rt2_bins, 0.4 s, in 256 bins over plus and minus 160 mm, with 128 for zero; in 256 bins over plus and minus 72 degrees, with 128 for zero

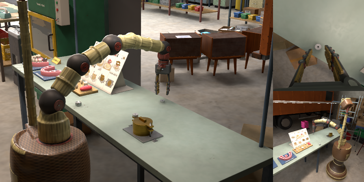R 794 209 935, -1 0 -100, -68 73 0, 50. Base. Camera -427 -1745 1786, 44 83 -35, 88 -47 0

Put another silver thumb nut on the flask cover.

0 128 127 123 128 129 128 158 128 128 128
